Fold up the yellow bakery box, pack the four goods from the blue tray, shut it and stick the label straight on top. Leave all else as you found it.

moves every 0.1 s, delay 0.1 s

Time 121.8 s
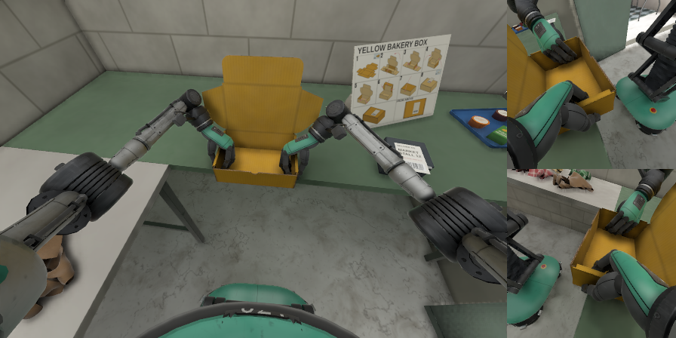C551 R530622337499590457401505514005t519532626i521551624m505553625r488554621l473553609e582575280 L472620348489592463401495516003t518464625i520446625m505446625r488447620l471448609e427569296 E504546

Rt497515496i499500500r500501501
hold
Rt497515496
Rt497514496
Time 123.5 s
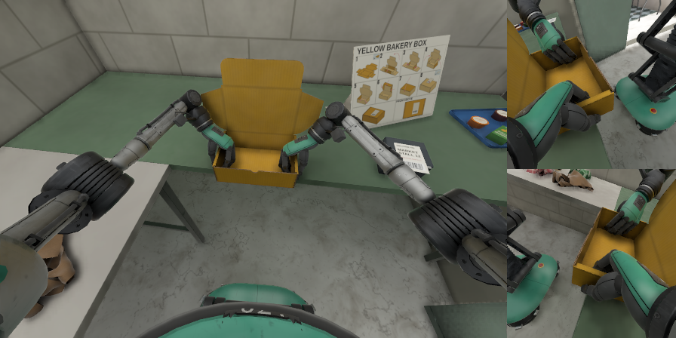C551 R530623338498592460401504514007t519531626i520552624m504553625r488553620l472553609e582575281 L472620348489592463401495516005t518466625i521446625m504446625r488447619l471447609e428569297 E504546

R500520500t498518494i500499499 L496519497t499485495i500505498
R500513500t498524492i500496498m501498499r499501500 L496512497t500479492i500509497m500504498
R499504499t499527490i500494497m501497498r499500500 L495503497t500477491i500510496m500505498r500498501
R492498499i500495498 L490496496
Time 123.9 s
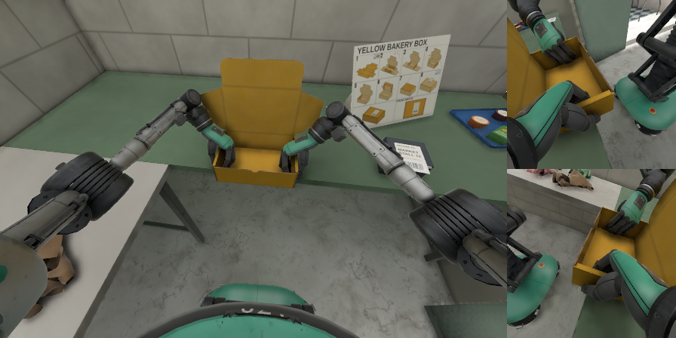C552 R530622336499591459401505514005t518532626i520551623m504553625r488554621l472553609e583575279 L471619347489591461401494516004t517465625i521445625m504445625r488446620l471447609e427569295 E504546

R483493497494500501500 L484491494493498501500l502501500
R474492495495499501500i500494498 L474491490495497500500
R467493495497499501500t499525491m500496498l501498499 L467493489496497500500
R463494495498499501500 L463495489497497500500e473498489
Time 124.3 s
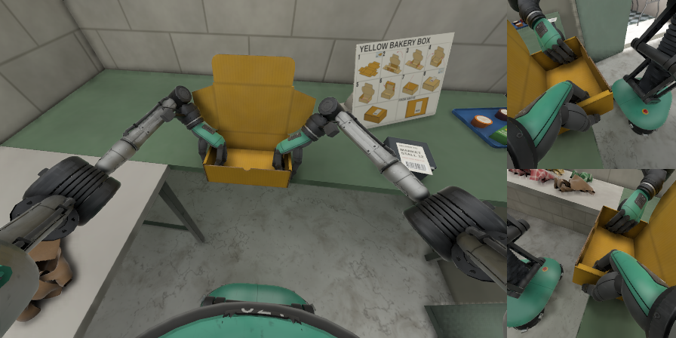C552 R521619334500589455401505512005t518533625i521552624m505554625r487555621l472555610e579575280 L462616343489589457401494513004t517465625i522445625m504445625r488445620l472447609e420570291 E504546

R463495496499499501500r501498499 L463496490499497500500
R462496496499499500500 L463496490499497500500
R462496495500499500500 L463496490499498500500
R462496495500498500500 L463496490499498500500
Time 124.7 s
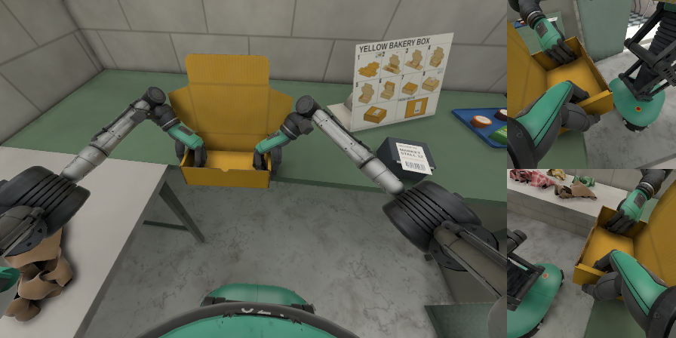C552 R506617332501589454401506509005t518533625i521552624m504554625r488555621l472555609e570575283 L446614339491589455401495510004t517465625i522446625m504445625r488445620l472447609e408569285 E504546

R462496495500498500500 L464496490500497500500
R462495495500498501500 L464496490500497500500
R461495495501499501500e478494506 L464497490500498500500
R461496496501499500500e477493506 L464496490500498500500
